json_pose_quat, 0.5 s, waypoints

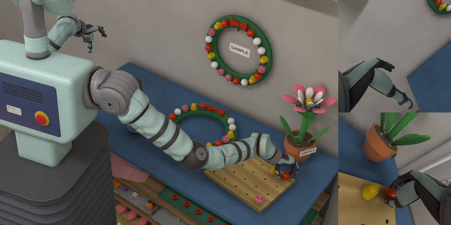R 381 -709 727, -2 -15 -99, 56 -82 11, 24, tips 13 19 105, 20 56 105, 5 55 106. L 570 146 970, 25 -5 -97, -95 16 -26, 81, tips 13 10 103, 18 -89 104, 3 -90 105. Base. Camera -930 -814 2021, 72 31 -63, 39 -92 0
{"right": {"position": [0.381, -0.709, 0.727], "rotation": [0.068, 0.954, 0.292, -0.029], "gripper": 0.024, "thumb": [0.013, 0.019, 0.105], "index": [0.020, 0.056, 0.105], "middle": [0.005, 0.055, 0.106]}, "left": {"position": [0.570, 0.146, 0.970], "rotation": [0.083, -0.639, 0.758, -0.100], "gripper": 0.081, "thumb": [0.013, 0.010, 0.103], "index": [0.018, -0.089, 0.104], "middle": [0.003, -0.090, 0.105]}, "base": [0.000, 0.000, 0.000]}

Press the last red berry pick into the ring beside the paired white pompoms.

{"right": {"position": [0.386, -0.684, 0.773], "rotation": [0.068, 0.946, 0.315, -0.027], "gripper": 0.005, "thumb": [0.014, 0.044, 0.097], "index": [0.018, 0.044, 0.102], "middle": [0.004, 0.042, 0.100]}, "left": {"rotation": [0.083, -0.639, 0.758, -0.101]}}
